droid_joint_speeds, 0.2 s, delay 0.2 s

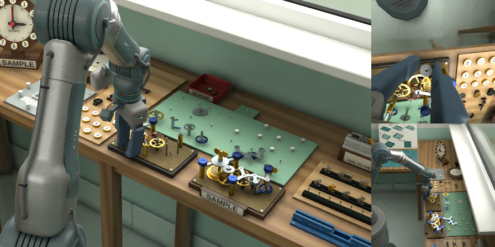R joints -5 22 112 7 42 35, 532 62 16, 7 9 -99, 58 81 11, 32. Torso joints 25. Base. Camera -617 -439 934, 79 24 -56, 32 -95 5

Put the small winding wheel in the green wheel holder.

[0.00, 0.00, 0.00, 0.00, 0.00, 0.00, 0.76, 0.000, 0.000, 0.000, 0.00]
